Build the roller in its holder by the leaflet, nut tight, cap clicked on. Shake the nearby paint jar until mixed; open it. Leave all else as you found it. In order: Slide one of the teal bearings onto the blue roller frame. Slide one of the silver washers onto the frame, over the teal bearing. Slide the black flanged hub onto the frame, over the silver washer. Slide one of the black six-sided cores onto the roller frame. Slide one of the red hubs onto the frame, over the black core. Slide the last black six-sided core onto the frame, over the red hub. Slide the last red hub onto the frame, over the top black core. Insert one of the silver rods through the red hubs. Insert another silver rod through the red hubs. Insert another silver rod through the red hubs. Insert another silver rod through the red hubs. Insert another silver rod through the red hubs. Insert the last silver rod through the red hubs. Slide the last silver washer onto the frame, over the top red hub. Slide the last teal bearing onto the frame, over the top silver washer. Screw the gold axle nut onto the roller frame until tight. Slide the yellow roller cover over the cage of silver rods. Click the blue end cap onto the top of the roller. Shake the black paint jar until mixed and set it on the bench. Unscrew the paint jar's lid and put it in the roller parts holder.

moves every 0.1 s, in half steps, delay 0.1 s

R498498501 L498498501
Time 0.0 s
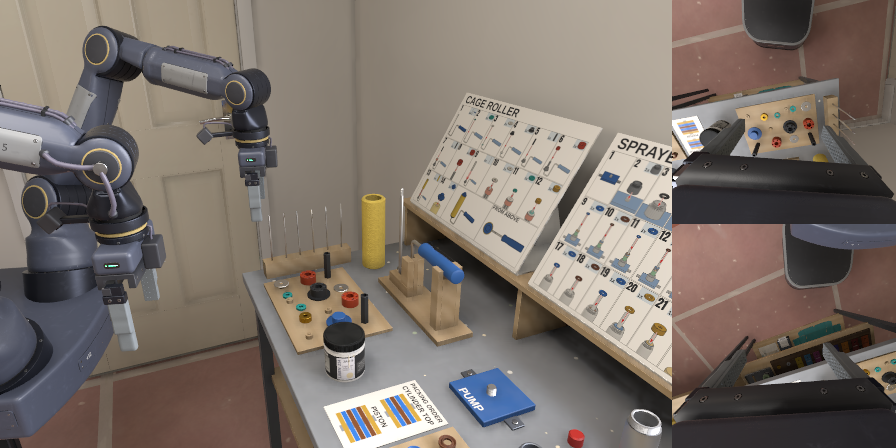C524 R432600401500600500492500600110e360516383 L460596491500600500492500600110e390523523

R498494501 L498494501
R498482501e500484500 L498482501e500484500
R497468500e502466499 L498468501e500466500
R497454500e500456500 L498454501e500456500
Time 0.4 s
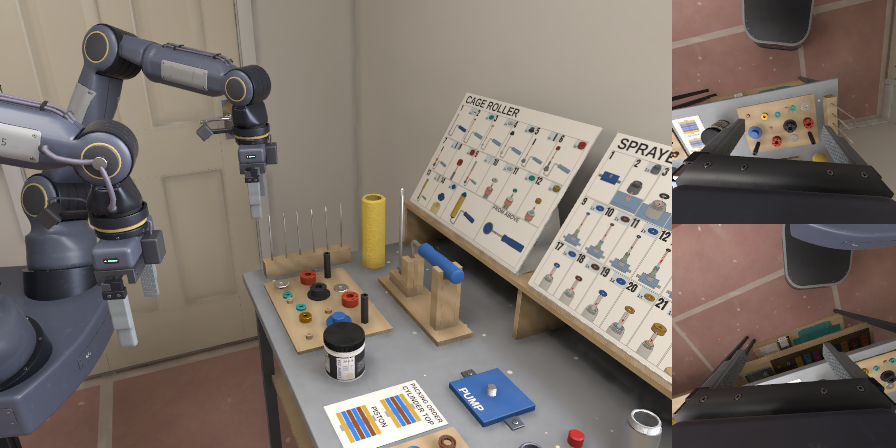C524 R432597401500600500492500600110e360515383 L460593491500600500492500600110e390522523

R496448501e497458500 L496448501e500458500
R497446502e497458500 L497446500e500458500
R498456501e503460500 L498456501e502460499
R500460500e503460500 L498460501e502460499
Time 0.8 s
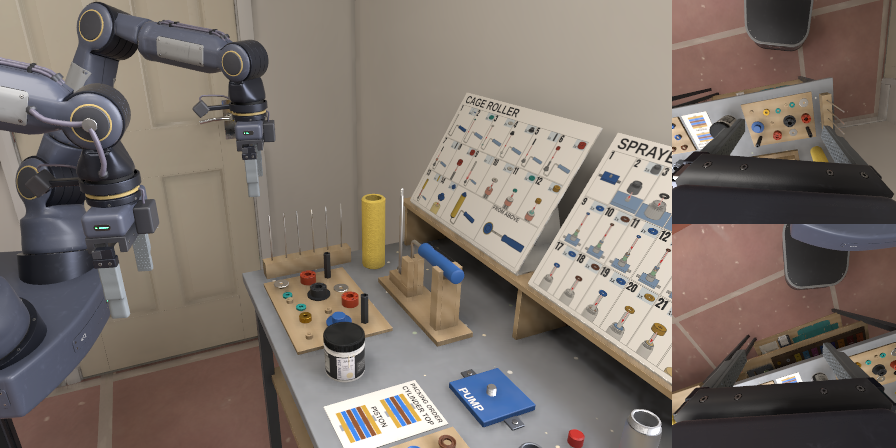C524 R432587401500600500492500600110e359506383 L460582491500600500492500600110e390512523

R500460500e503460500 L498460501e500460500
R498460501e503458500 L496460501e500460500
R497458502e502458499 L497460502e500460500
R497464502e503458500 L498464501e503460500
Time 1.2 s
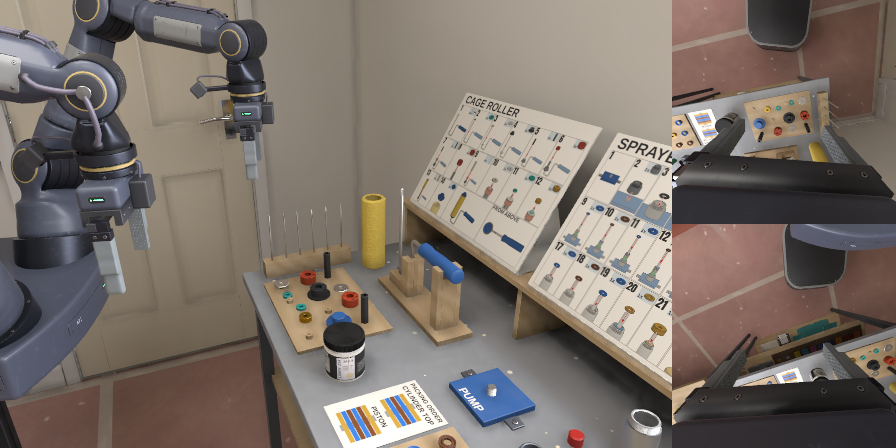C524 R432578401500600500492500600110e359497383 L460574491500600500492500600110e390503523

R498476501e506464501 L498476501e504466499
hold
L498498501
hold
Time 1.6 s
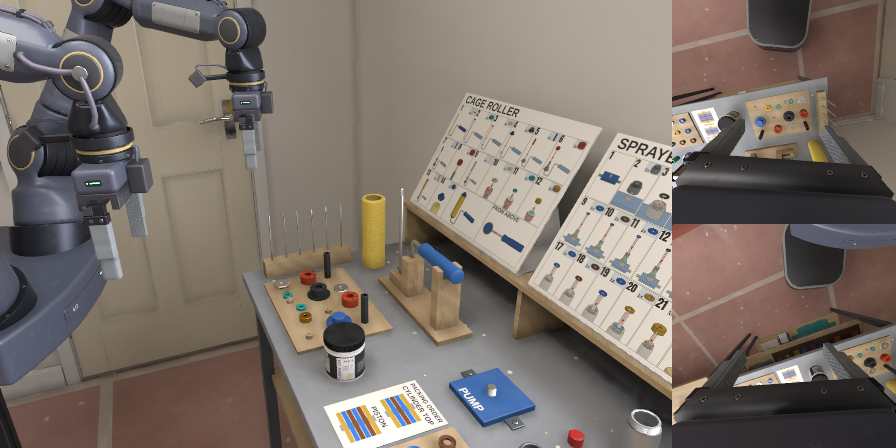C524 R432575401500600500492500600110e360490383 L460570492500600500492500600110e390496523

hold
hold
B501498501
B503492505
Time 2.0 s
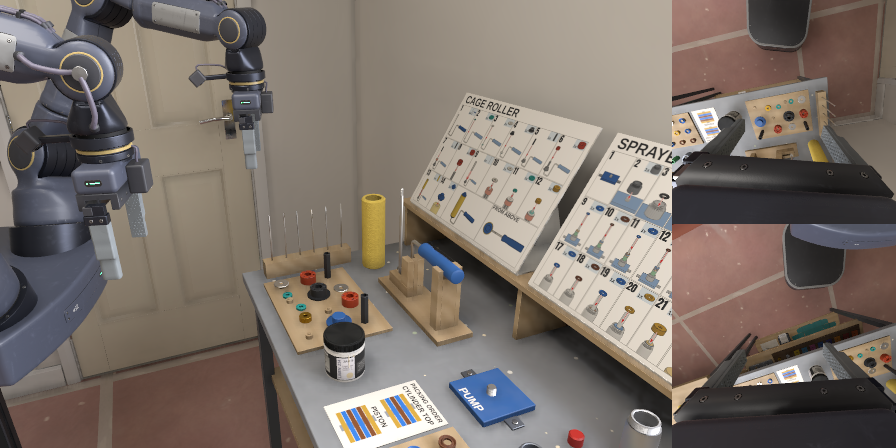C524 R432574401500600500492500600110e360490383 L460570492500600500492500600110e390497523

B507481511
B512470518
B516461524
B519452529
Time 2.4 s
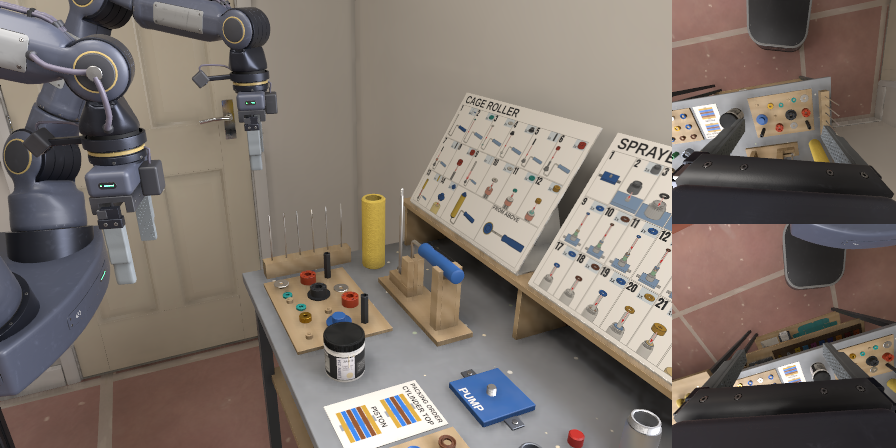C524 R439574396500600500488500599110e366490377 L463570488500600500488500599110e392497517

B521447532
B524442535
B525441536
B524440536
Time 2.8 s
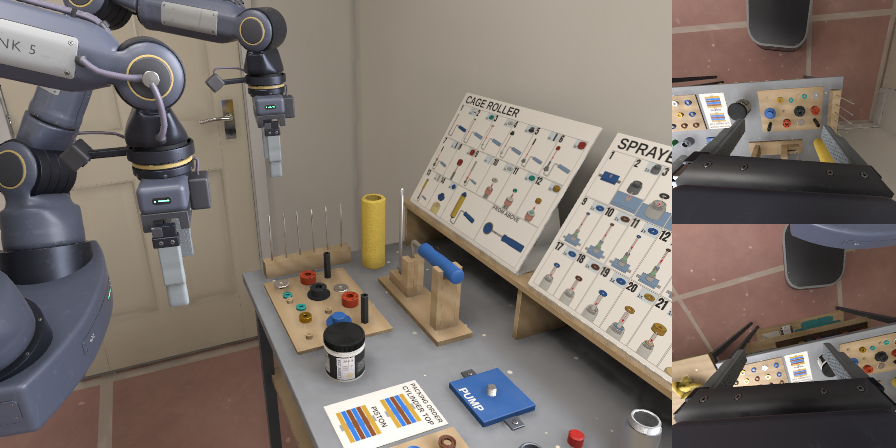C524 R457574383500600500478500598110e385490358 L472570477500600500478500598110e397497500

B524441535
R496498498 B522447532
B519453529
B515462523
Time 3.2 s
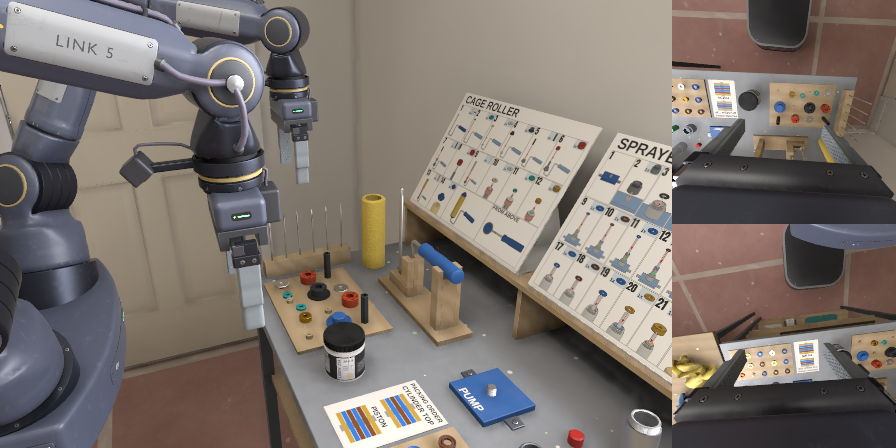C524 R477574372500600500468500595110e408490340 L483570467500600500468500595110e406497482

B511471517
B507482511
B503492505
hold
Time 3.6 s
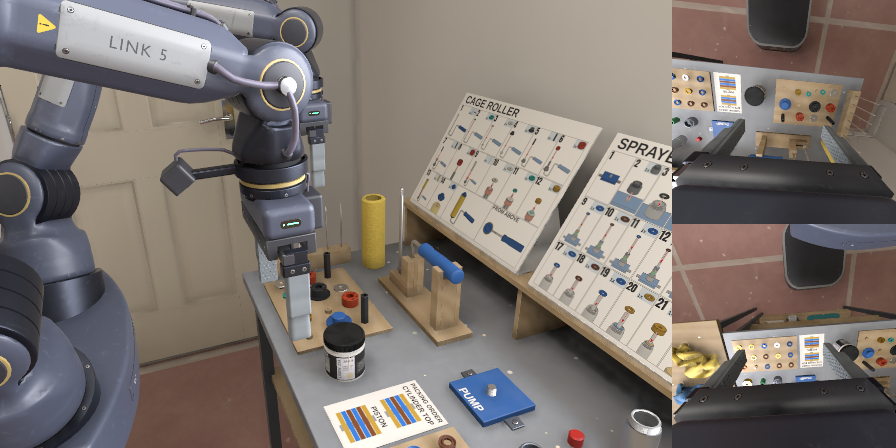C524 R486574368500600500464500593110e421490331 L487570463500600500464500593110e410497474

hold
hold
hold
hold
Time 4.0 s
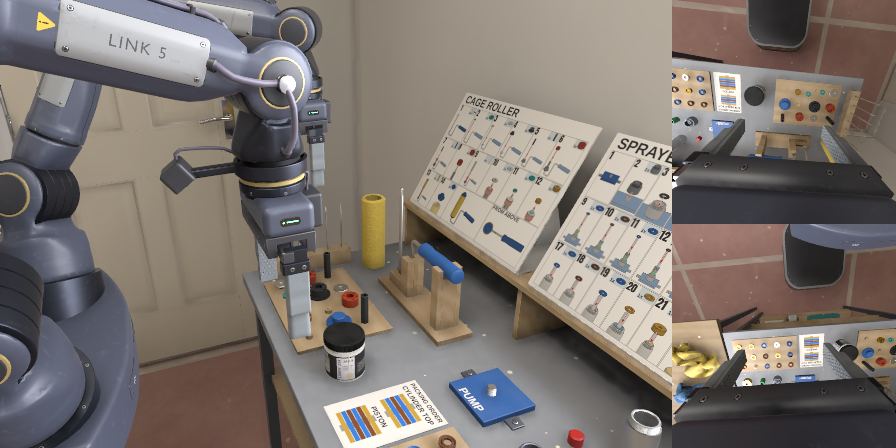C524 R486574368500600500464500593110e421490331 L487570464500600500464500593110e411497473

hold
hold
R520500539503486493500 L493538515503504490500
R543500579507470485500 L489576530508510480500
R552502598509464484500 L488592538507512475500
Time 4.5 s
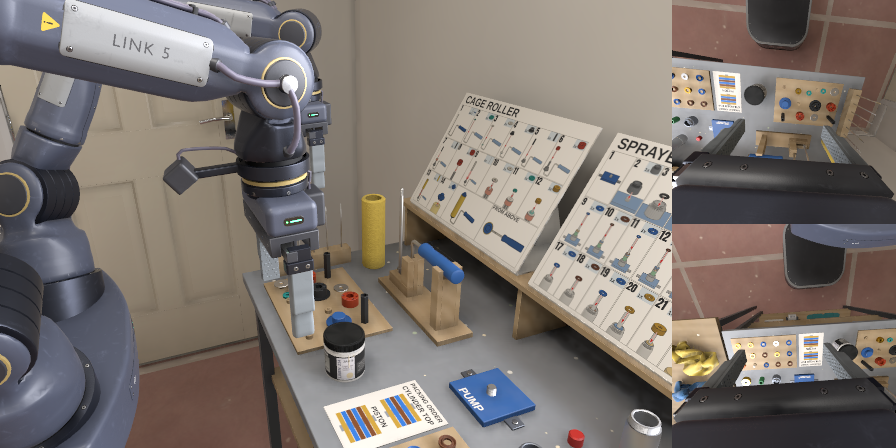C524 R487574371502600501460500592110e423491332 L487573464502600501465500594110e410496474

R550502597509466484500 L488590535507510475460
R552500595511466485500 L488592535507510475460
R550500597511464485500 L490588534507510475460
R550500597512464486500 L490586534507510475500
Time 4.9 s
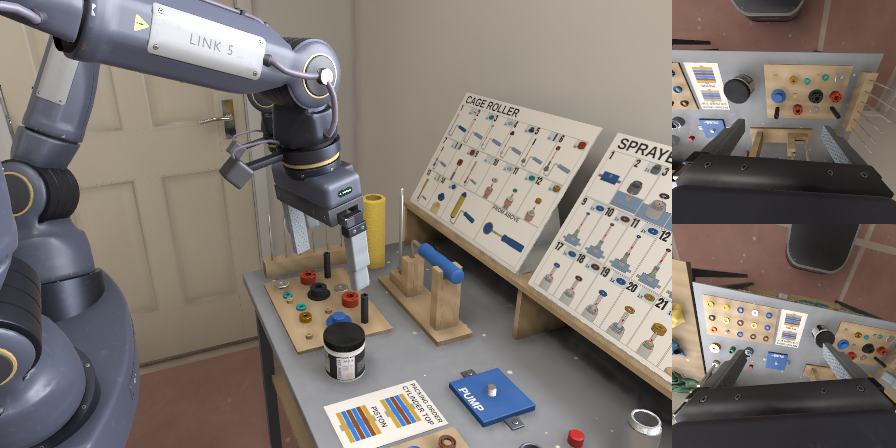C524 R499575392511599509438500578110e436492338 L485593472520598506473500596110e406496477

R550500597515464487500 L487588534506512474460
R550500597515466487500 L487590534504512475460
R549500598516466489500 L487588531504510475460
R549500598518466490500 L489588530504510475460
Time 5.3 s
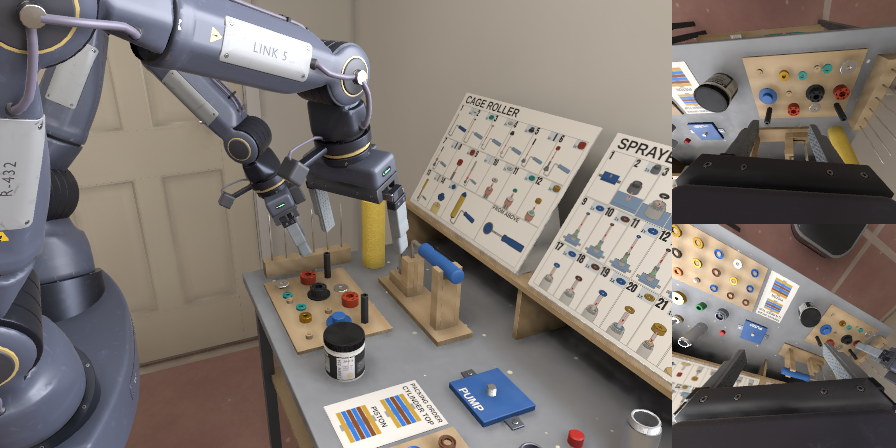C524 R510575413516596522419500559110e449496346 L483613480538592508481500598070e411498478

R548500593518466490500 L490586527503510476471
R547498594518464490500 L491586526503510476500
R548498596517464493500 L493580525503508481500
R545500596518466495500 L494554516502504489500
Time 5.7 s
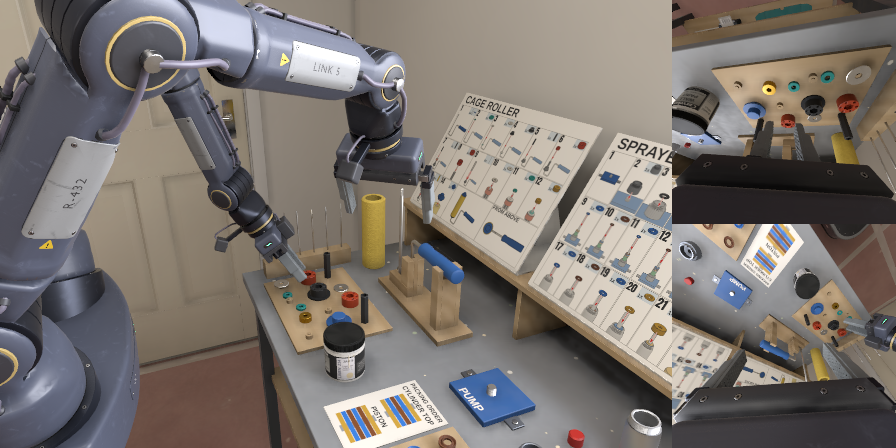C524 R521576435514591538406500535110e463503354 L480633486554584506488501599029e432509465

R545500596518466495500 L499528506
R544498594519466496500
R541498591518468497500 L499502498
R528500561513478498500
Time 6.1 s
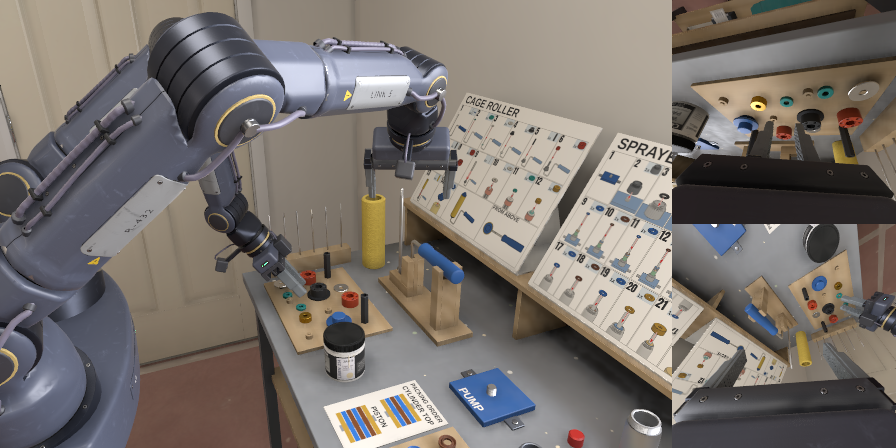C524 R531576456505585552400500510110e477518366 L480641488558581505490500600029e440518465

R510500528506490498500
R500496507
R498496501502500499500
hold
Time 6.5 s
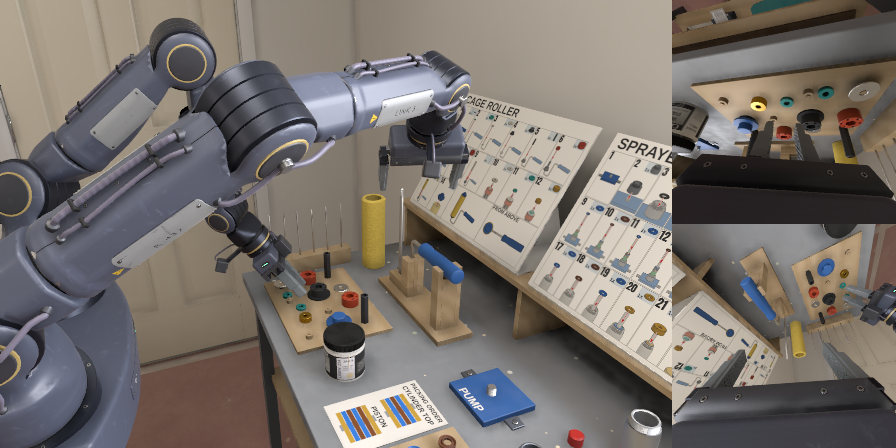C524 R535576464499582557400500499110e481526374 L480641488558581505490500600029e440518465

hold
hold
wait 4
R496496498 L497496500
hold
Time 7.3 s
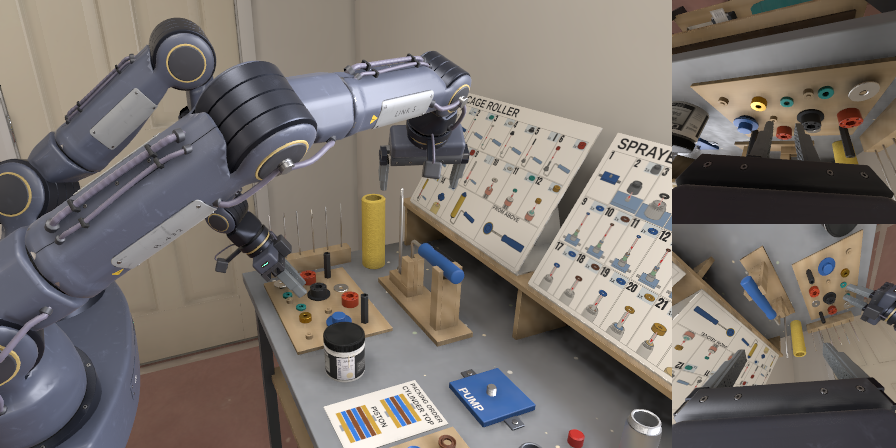C524 R535576464500582557400500499110e481526374 L480641488558581505490500600029e440518465

hold
hold
L500530500502500499500
L501558502
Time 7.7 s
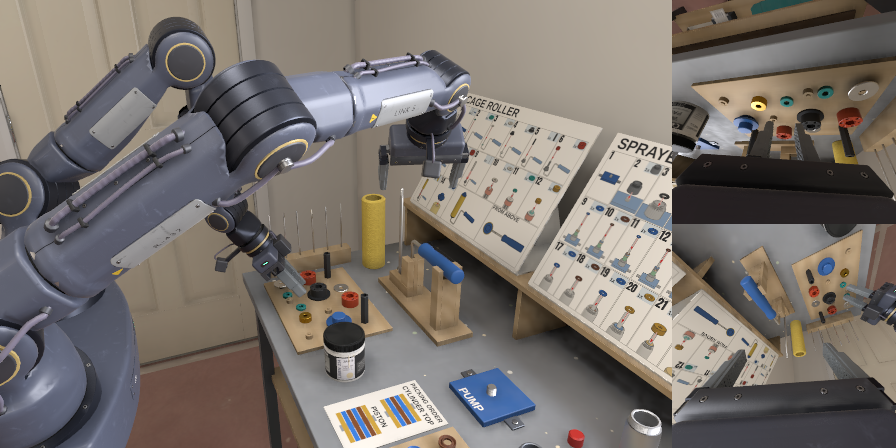C524 R535575464500582557400500499110e481526373 L480642488559581505490500600029e440518465

L498550501
L497528500
L496510498
hold
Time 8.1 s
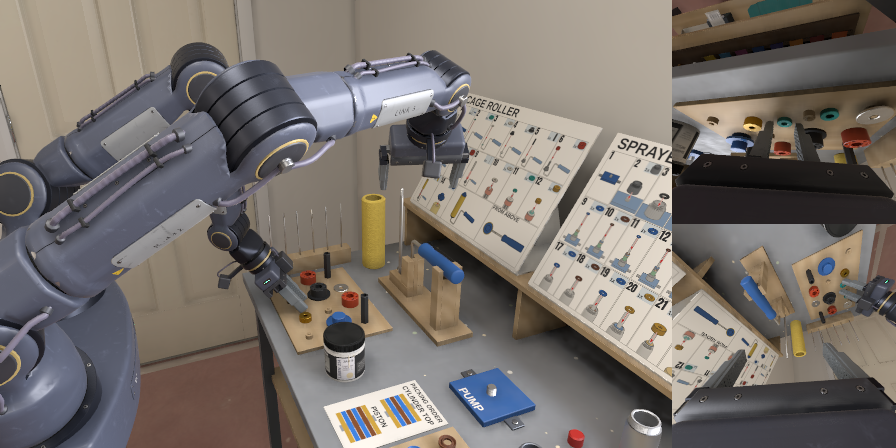C524 R535576464500582557400500499110e481526373 L480651489559581506490500600029e446528464

hold
L500498500500500500486
hold
hold
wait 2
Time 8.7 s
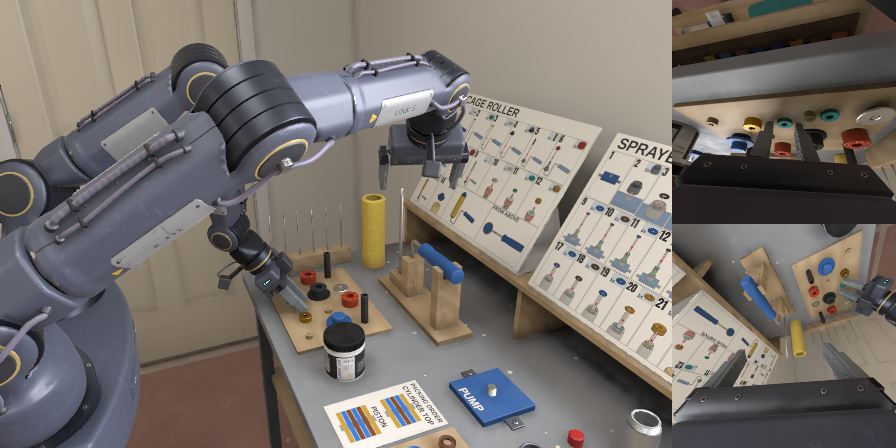C524 R535576464500582557400500499110e481526373 L480651489559581506490500600029e447528465

hold
hold
hold
L500492500
L508458504500500500492
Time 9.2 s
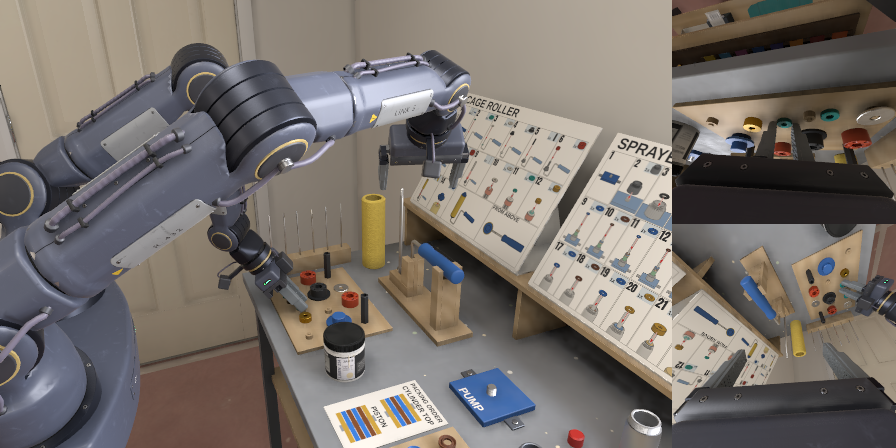C524 R535576464500582557400500499110e481526373 L480651489559581506490500600020e447528464

L520420511e449428511
R496498498 L540408519
L556414527
L562420532
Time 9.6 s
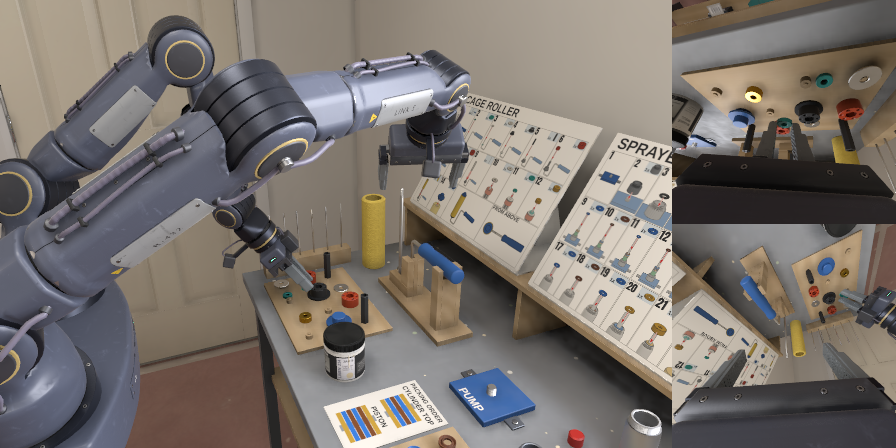C524 R535575464500582557400500499110e481526373 L485637491559581506490500600020e437515467

L558424530
L544438525
L530456518
L525466514e443524601
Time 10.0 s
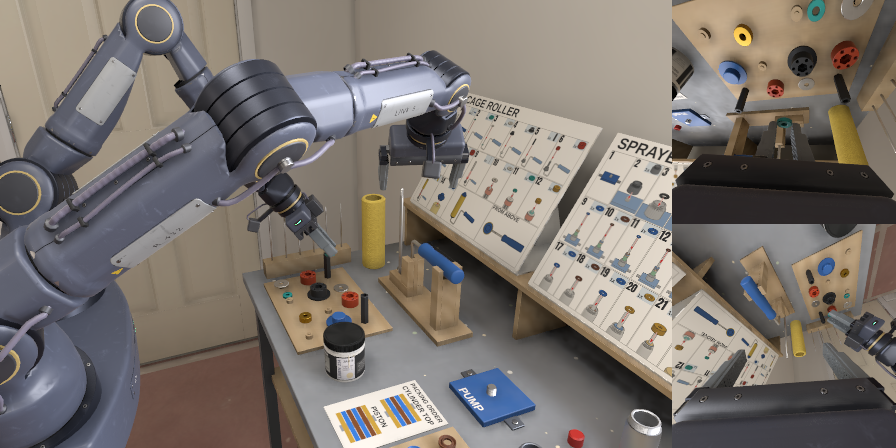C524 R535576464500582557400500499110e481526373 L498622497558581506490500600020e422508484

L524466513e452530588
L522466511
L531458510
L547438518
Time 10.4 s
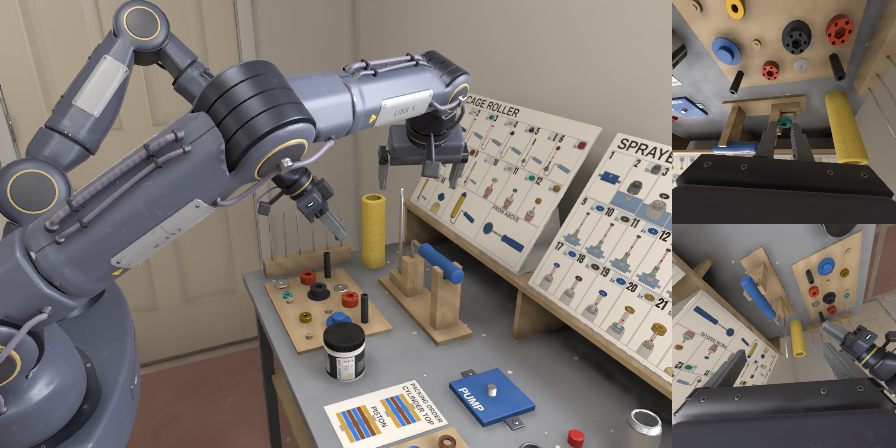C524 R535576464500582557400500499110e481526373 L503615501558581506490500599020e412512500

L558422528
L563418531
L566418532
L567420529
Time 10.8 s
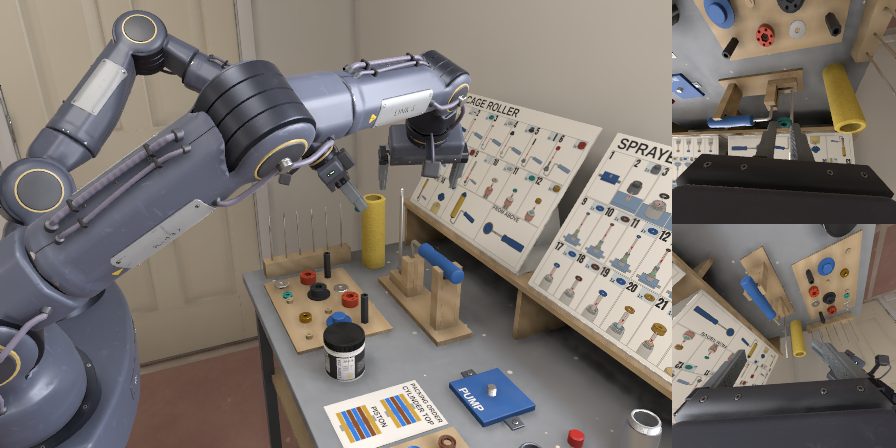C524 R535576464500582557400500499110e481526373 L515600507558581506490500600020e410517507

L572436526
L580468517
L570496510
L537508504
